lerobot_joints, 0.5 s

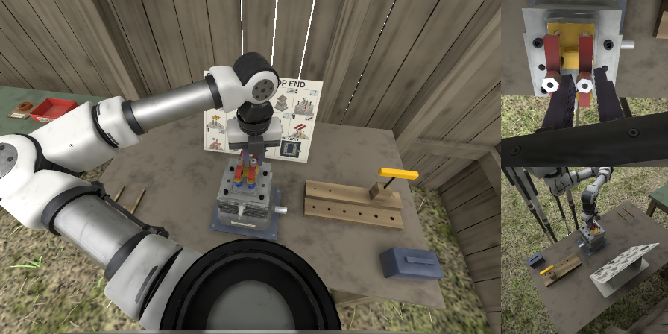R joints -66 96 76 133 76 96 106, 576 -7 261, -1 0 -100, 9 -100 0, 22. Torso joints 663. Base. Head 0 54. Camera 243 0 695, 59 0 -81, 0 -100 0
{"j1.pos": -66.1, "j2.pos": 96.1, "j3.pos": 76.2, "j4.pos": 133.2, "j5.pos": 75.6, "j6.pos": 96.1, "j7.pos": 106.2, "grip.pos": 20, "t1.pos": 663.0, "forward.pos": 0.0, "left.pos": 0.0, "turn_left.pos": 0.0, "pan.pos": 0.0, "tilt.pos": 54.1}

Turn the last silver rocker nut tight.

{"j1.pos": -68.3, "j2.pos": 103.6, "j3.pos": 79.2, "j4.pos": 133.2, "j5.pos": 72.0, "j6.pos": 88.0, "j7.pos": 39.9, "grip.pos": 20, "t1.pos": 663.0, "forward.pos": 0.1, "left.pos": 0.1, "turn_left.pos": 0.0, "pan.pos": 0.0, "tilt.pos": 54.1}
